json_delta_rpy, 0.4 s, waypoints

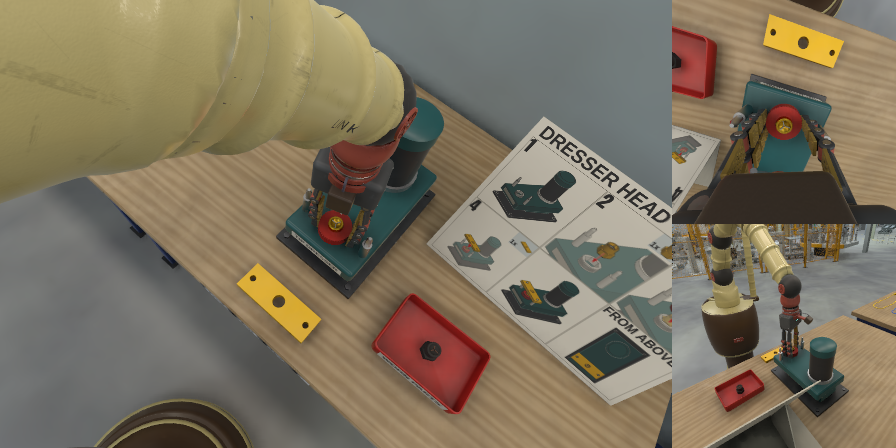R 640 174 976, 1 1 -100, -53 85 0, 53. Camera 424 10 1514, 36 27 -89, 79 -60 13

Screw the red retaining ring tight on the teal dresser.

{"arm": {"position": {"x": -1.7, "y": -0.8, "z": 0.4}, "rotation": {"roll": -0.2, "pitch": 0.4, "yaw": 10.3}, "grip": 0.52}}
